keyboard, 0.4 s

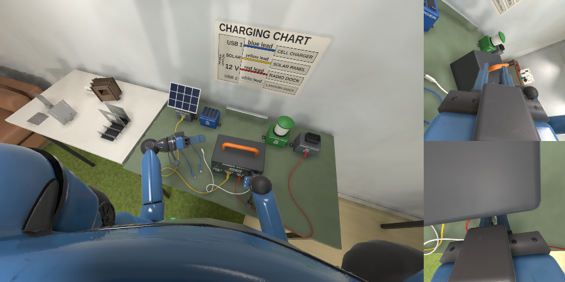R 198 789 245, 8 94 33, 97 0 -24, 15. L -48 603 398, 92 20 34, 37 -74 -57, 28. Base. Camera 830, 0 84 54, 100 0 0

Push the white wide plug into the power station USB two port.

R> d1 w1 x15
